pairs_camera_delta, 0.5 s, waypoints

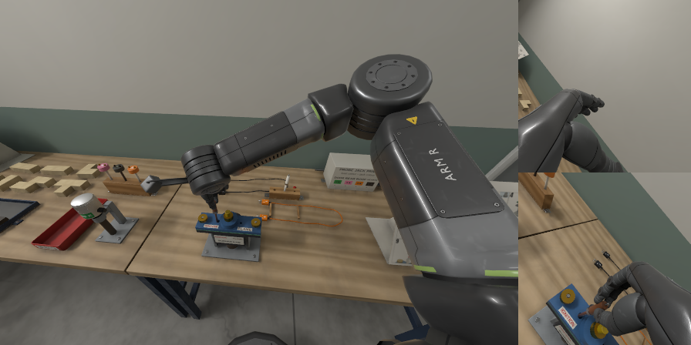R -134 87 501, 0 78 63, -26 -61 75, 5, tips 15 36 124, 23 54 125, 6 56 126, -10 43 55, -22 42 51. L -263 -134 132, 50 -48 72, 84 47 -27, 96, tips 15 12 123, 21 -106 124, 4 -106 125, -13 -107 122, -28 -104 102. Base. Head -15 38. Camera 1428, 1 -78 -63

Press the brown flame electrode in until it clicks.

R: position x=+8 y=-62 z=-52 rotation rx=+0.0 ry=+1.4 rz=+1.0 grip=-5 thumb thumb_x=+0 thumb_y=+13 thumb_z=-4 index index_x=-1 index_y=-6 index_z=-3 middle middle_x=+0 middle_y=-8 middle_z=-4 ring ring_x=+0 ring_y=-1 ring_z=+0 little little_x=+0 little_y=+0 little_z=+0 | L: position x=+0 y=+0 z=+0 | base forward=+0 left=+0 turn_left=+0.0
